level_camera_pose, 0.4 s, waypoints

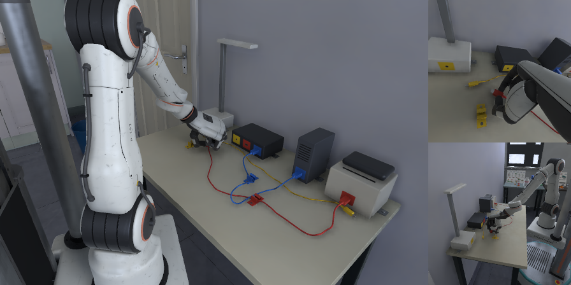R -13 523 923, -5 95 29, 99 0 16, 3, tips 24 48 154, 26 83 156, 9 63 90, -14 59 81, -31 59 73. Base. Camera 530, 1 48 88, 100 -2 0
R497631481495595529599500516003t500500500i500500500m500500500r500500500l500500500 B500500500

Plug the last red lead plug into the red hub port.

R504625474507595530597500477000t501503499i501495498m500501499r500503499
